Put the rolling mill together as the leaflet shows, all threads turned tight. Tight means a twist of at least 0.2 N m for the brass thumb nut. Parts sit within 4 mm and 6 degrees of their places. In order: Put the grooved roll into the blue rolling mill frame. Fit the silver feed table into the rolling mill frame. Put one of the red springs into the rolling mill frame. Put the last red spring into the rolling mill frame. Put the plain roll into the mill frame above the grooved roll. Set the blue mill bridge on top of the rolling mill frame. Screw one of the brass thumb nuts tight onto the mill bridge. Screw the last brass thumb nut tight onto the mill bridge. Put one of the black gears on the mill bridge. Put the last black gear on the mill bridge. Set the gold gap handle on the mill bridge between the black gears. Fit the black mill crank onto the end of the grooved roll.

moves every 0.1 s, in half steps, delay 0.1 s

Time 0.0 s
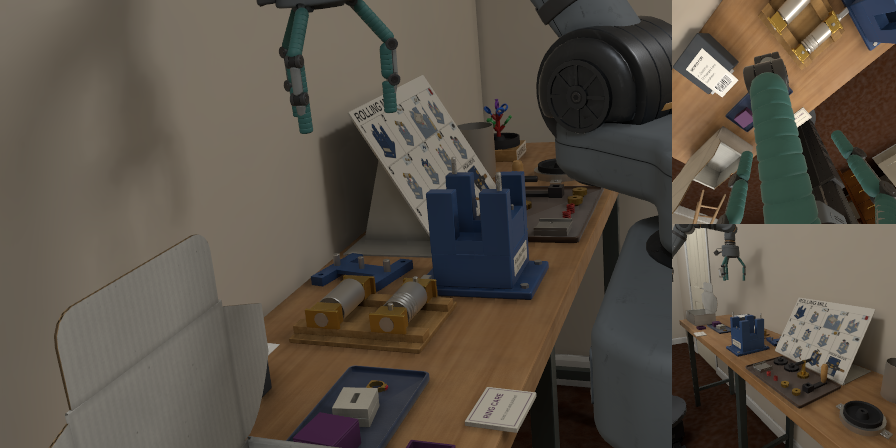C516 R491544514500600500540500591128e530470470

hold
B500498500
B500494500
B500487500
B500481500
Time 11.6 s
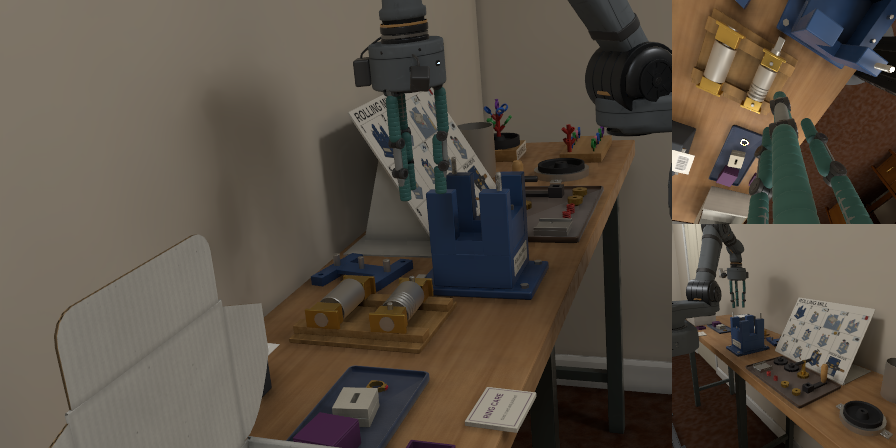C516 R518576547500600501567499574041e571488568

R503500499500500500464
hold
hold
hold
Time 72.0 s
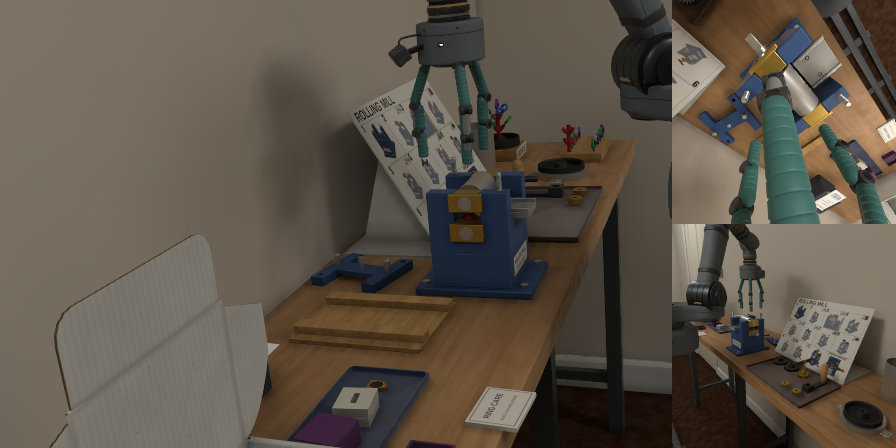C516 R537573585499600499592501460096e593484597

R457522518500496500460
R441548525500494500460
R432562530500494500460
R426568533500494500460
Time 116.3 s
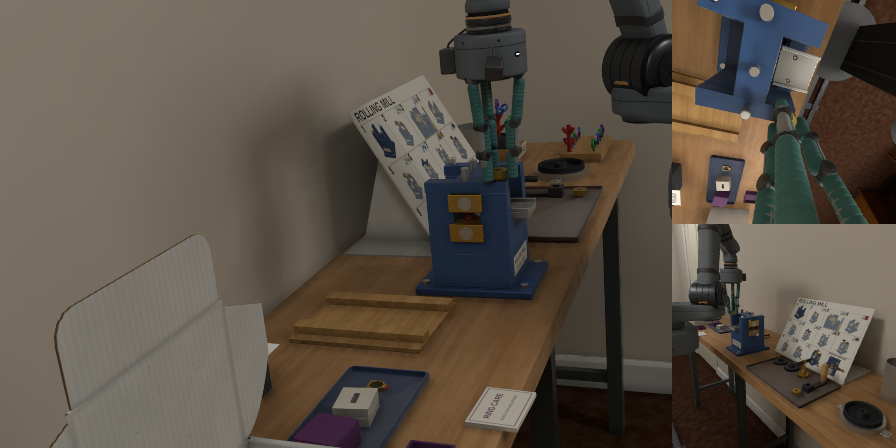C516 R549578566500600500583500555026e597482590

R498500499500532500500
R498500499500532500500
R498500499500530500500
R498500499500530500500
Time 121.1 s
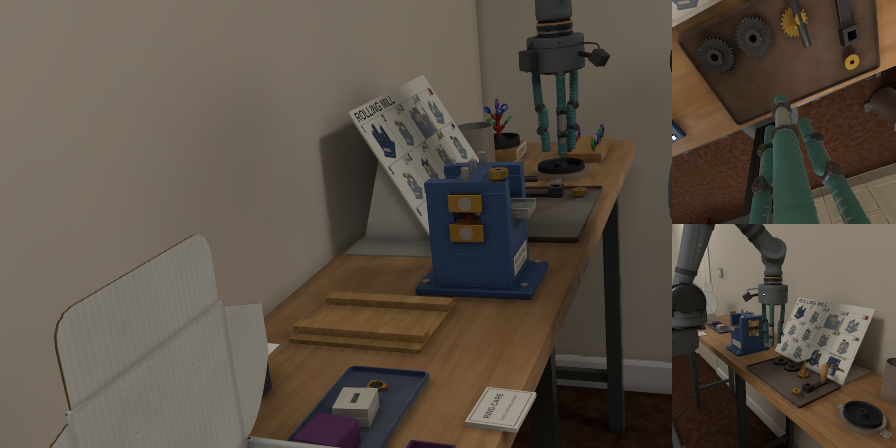C516 R592591652500600499503501600037e629483622

R543526586502462501500
R542532583503464499500
R539540580503464499500
R533554570503468499500
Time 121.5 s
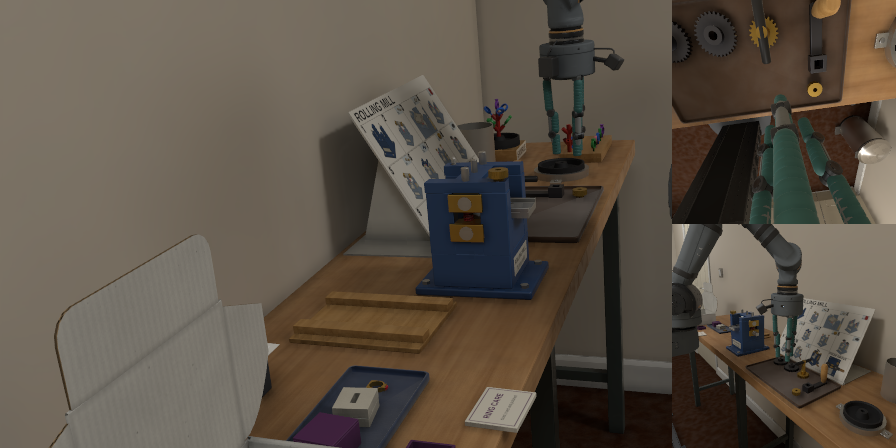C516 R602597671500600499475501597037e629487634

R525570552502476501500e499544558
R514570533502484501500e495542547
R506556514e490530531
R499534502e493516514
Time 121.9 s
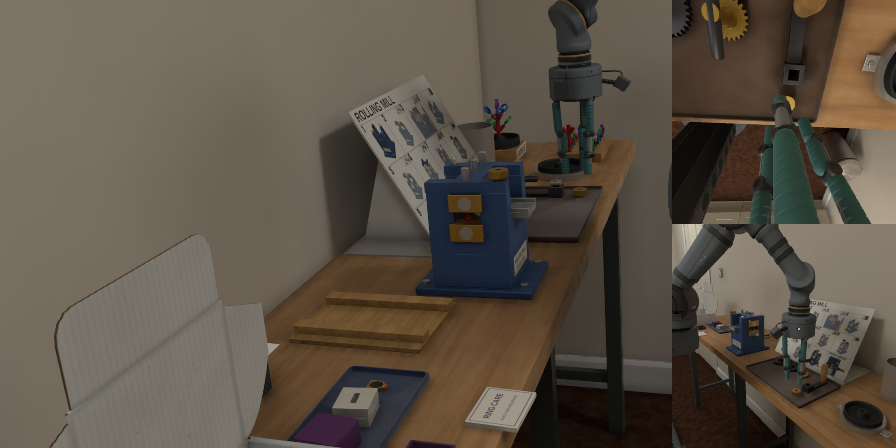C516 R608611682500600499458501591037e629496647

R498514499
hold
hold
hold
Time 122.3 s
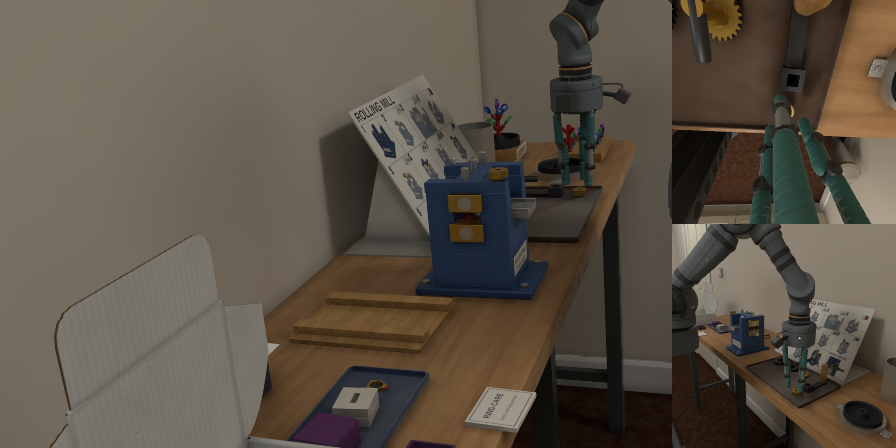C516 R608615683500600500457500590037e628498649

hold
R498508499500498500500
R498518499
R498524499498498499500
R499524502
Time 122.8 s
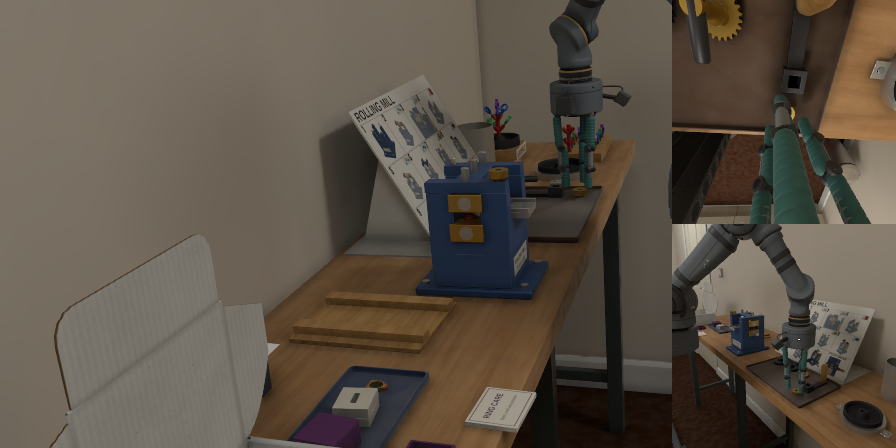C516 R608617683500600500456500590037e628499649

R499520502
R500514500
hold
hold
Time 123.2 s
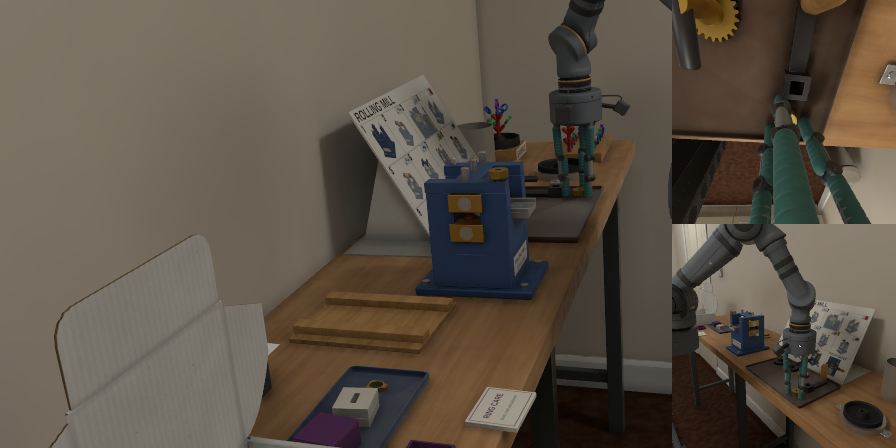C516 R607621683500600499456501590037e626502652

hold
R500500500500500500484
hold
hold
hold
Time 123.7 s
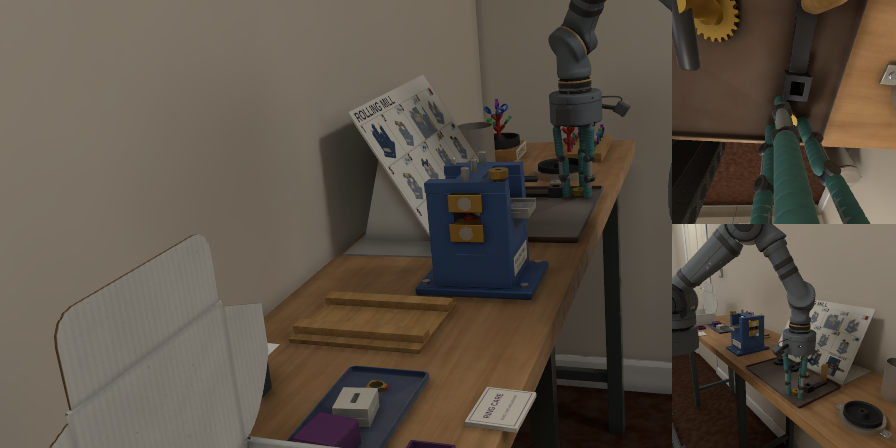C516 R607622683500600499456501590030e626502652

hold
hold
hold
R500500500500500500492
R500490500
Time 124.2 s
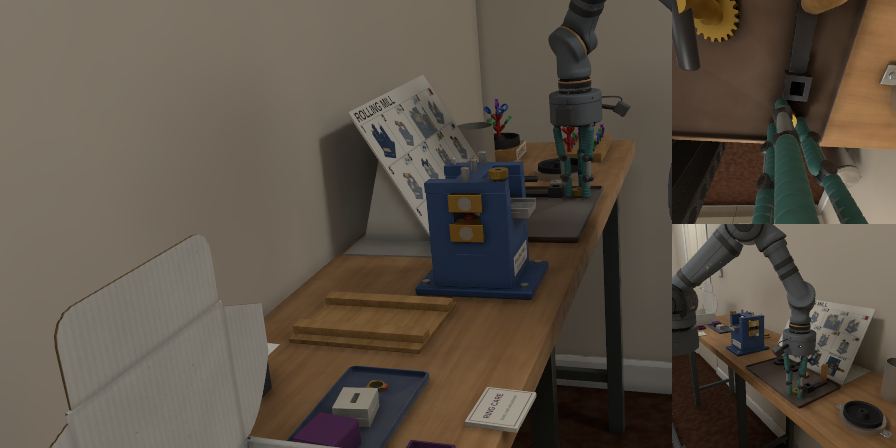C516 R607622683500600499456501590026e626502652

R500472500
R494454490500496500500
R480442474500488500500
R463442455501478498500
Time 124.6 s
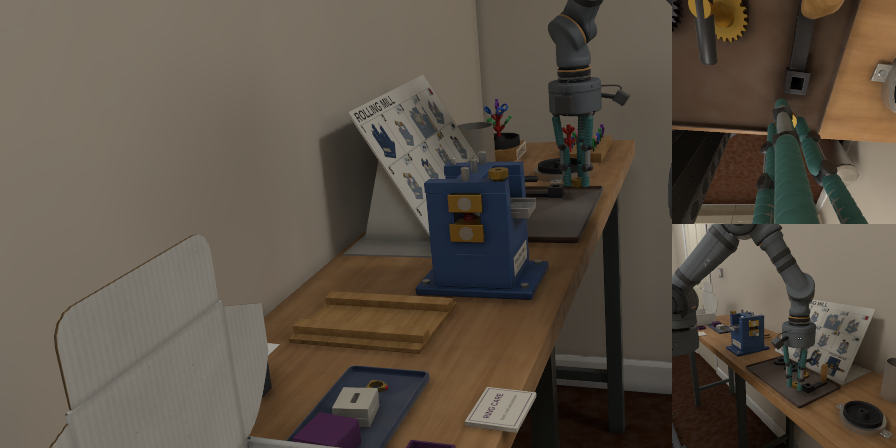C516 R606614682500600499454500589026e627499649

R449452439501470498500
R440458430500466500500
R439460427498466499500
R437460426497466501500
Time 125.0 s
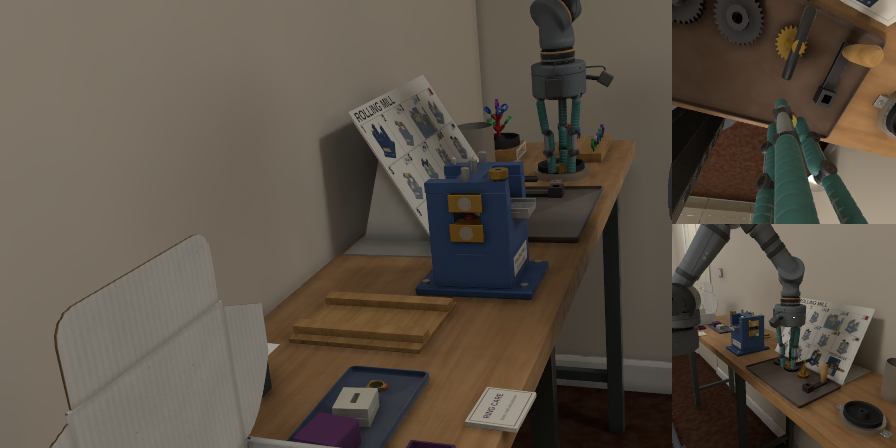C516 R595604668500600501435499576026e625491637

R437460426497464501500
R439460427498464499500
R437460426498466499500
R436460425500466500500
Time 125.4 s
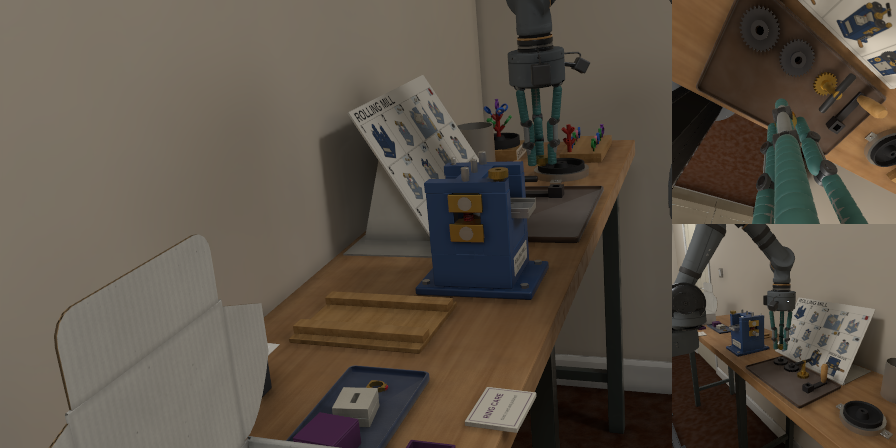C516 R581595652500600500417500555026e620486626

R439460427499466502500
R439460427497464501500
R437460426498464499500
R437460426500466500500
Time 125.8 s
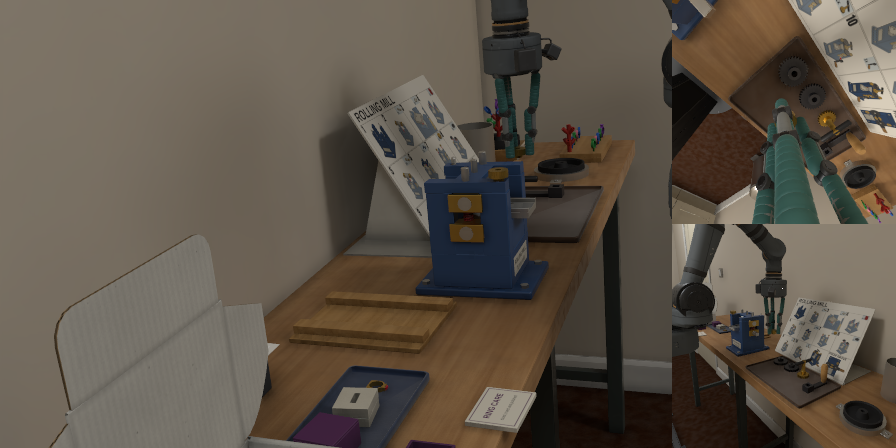C516 R568586636500600500405500531026e616484618

R439462427500466500500
R439462427497466501500
R437460426497464501500
R437460426500464500500
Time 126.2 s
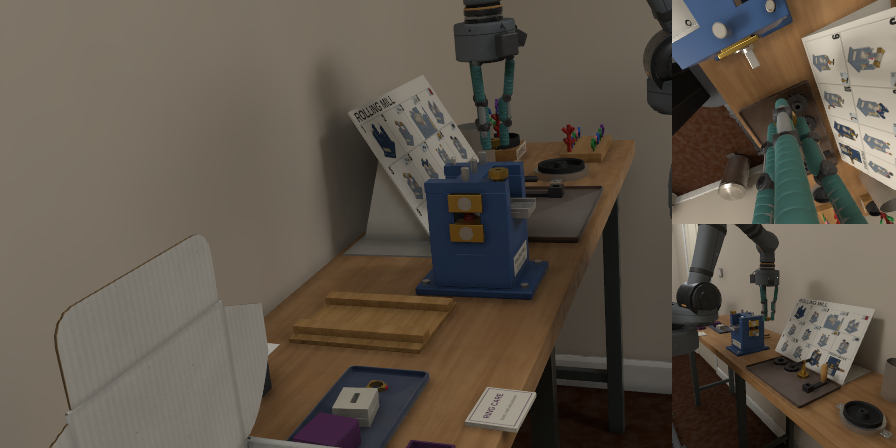C516 R554577619500600500400500505026e610483612

R437460426500466500500
R442470431500468500500
R447484438499470502500e455514478
R460502452499476502500
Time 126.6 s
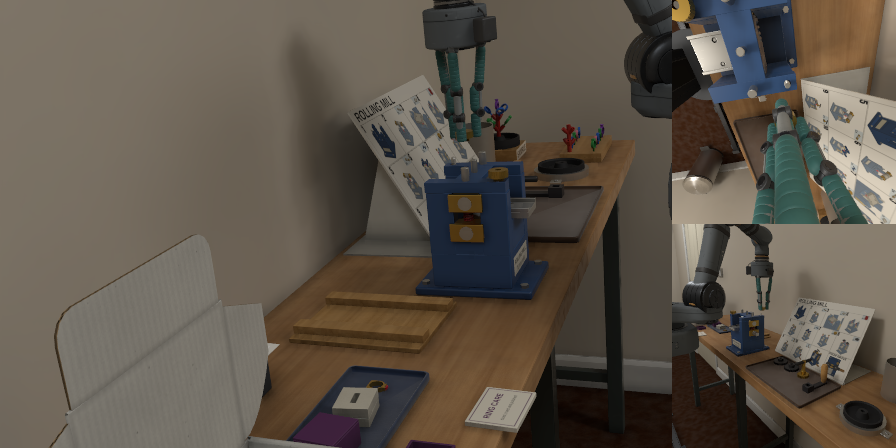C516 R541569604500600500402501479026e599484605

R480522474499488502500
R493524492499496502500
R500514500
hold
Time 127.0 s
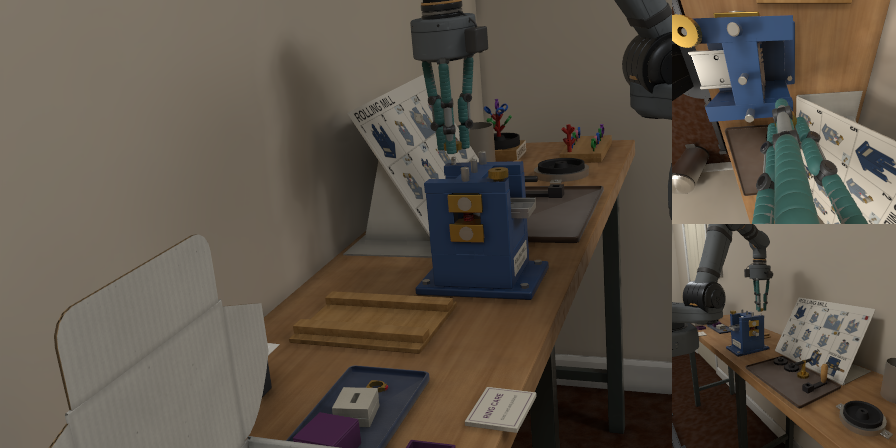C516 R537573599500600500404500471026e594486603

hold
hold
R500502500
R497504501498500499500
R497508501
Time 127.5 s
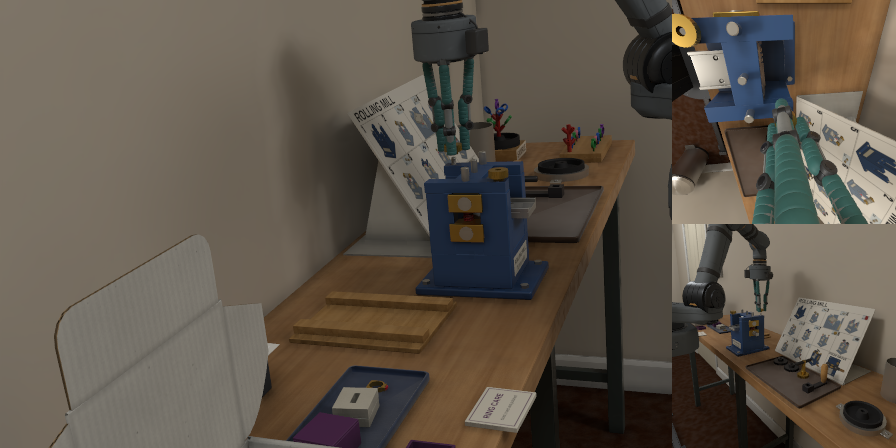C516 R537573599500600500404500471026e594486603

R499510502498502499500
R502510501
R500510500
R500510500
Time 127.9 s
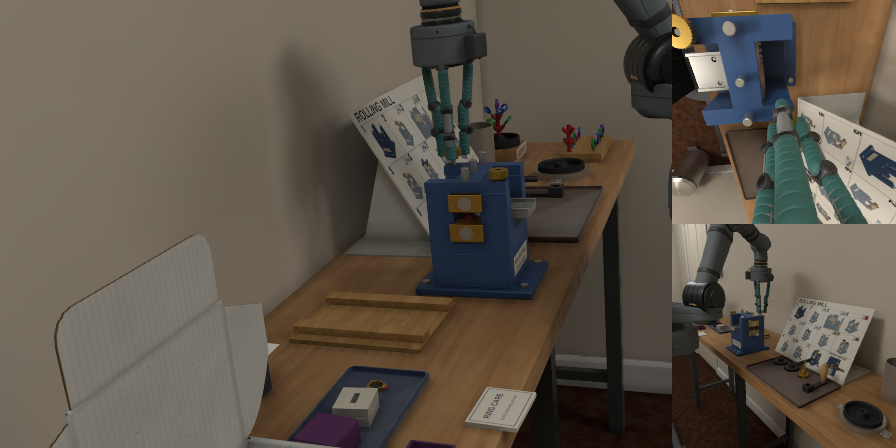C516 R536575599500600499404500472026e593487603

R500508500
R500506500
hold
R500500500
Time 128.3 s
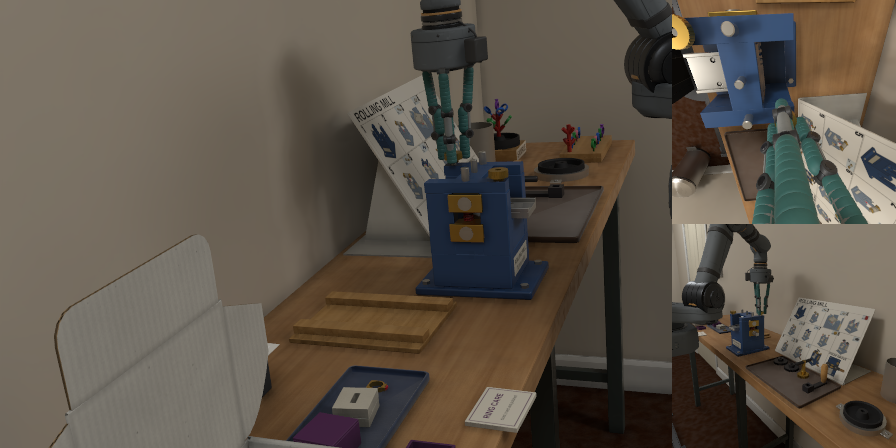C516 R536577599500600499404500472026e592487603

hold
hold
hold
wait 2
R500500500500542500500
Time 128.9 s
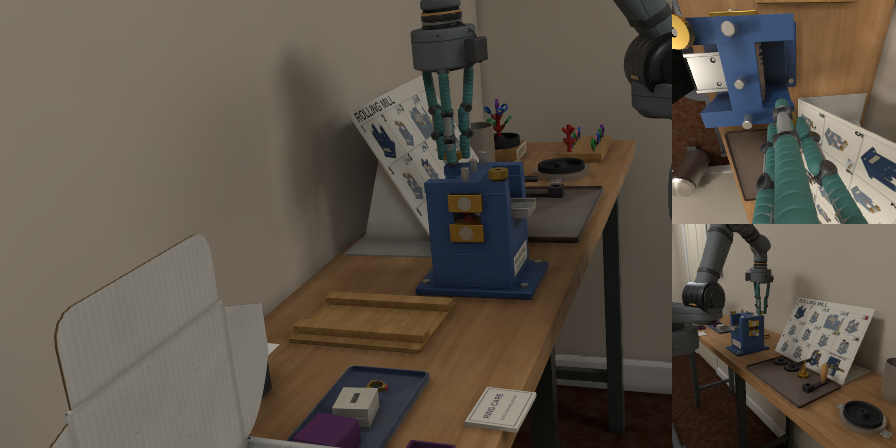C516 R536577599500600499404500472026e593487603

R500500500500584500500
R500500500500598500500
R500500500500598500500
R500500500500600500500
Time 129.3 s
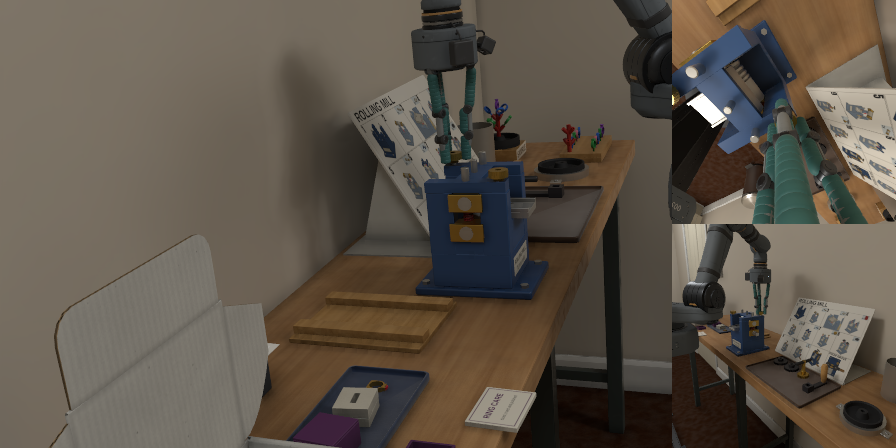C516 R536577599500600499405500530026e593487603

R500500500501600498500
R499500502501598498500
R499500502500600500500
R499500502500600500500
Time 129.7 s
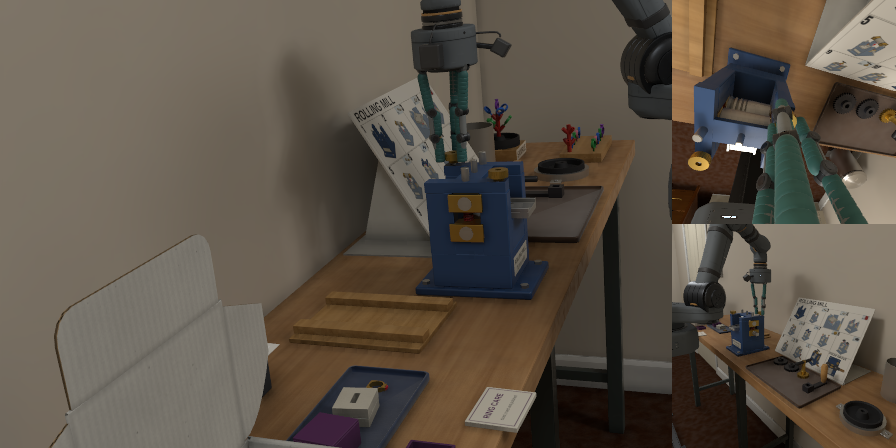C516 R536577599500600499452501587026e593486603

R500500500501600498500
R500500500501600498500
R500500500501600498500e498506504
R500500500501600498500
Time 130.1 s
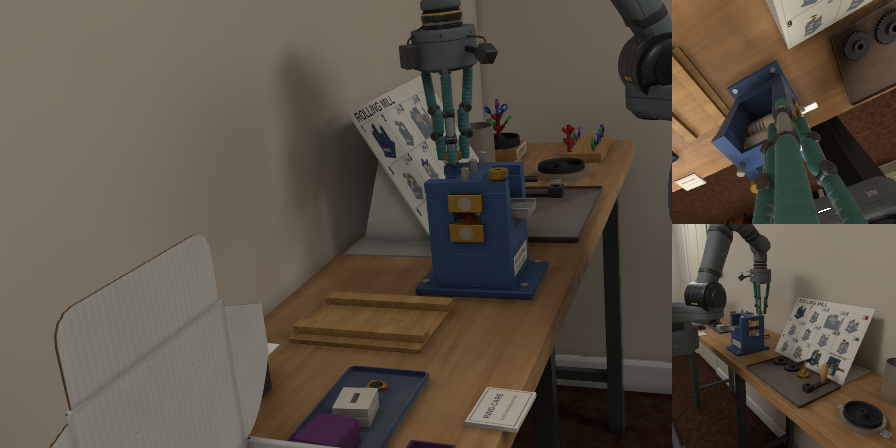C516 R536577599500600500525500597026e592486602

R500500500500600500500
R500500500500602500500
R500500500501602498500
R500500500501600498500
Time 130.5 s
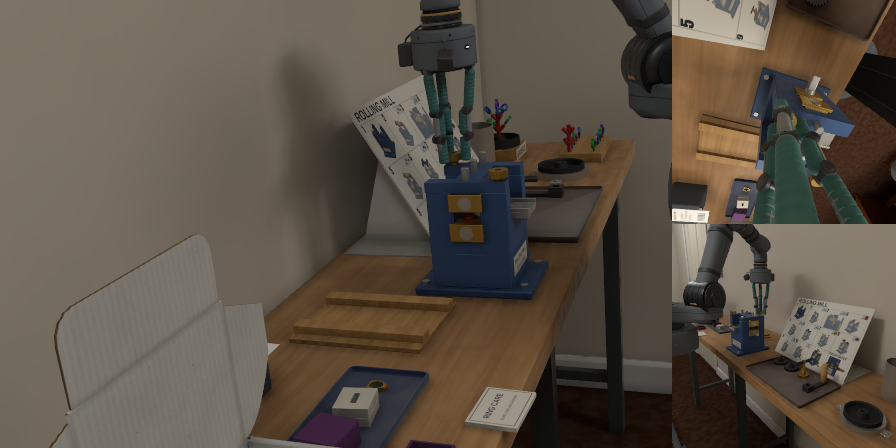C516 R536577599501600499585500553026e592486603

R500500500501600498500
R500500500501600498500
R500500500501600498500
R500500500501600498500
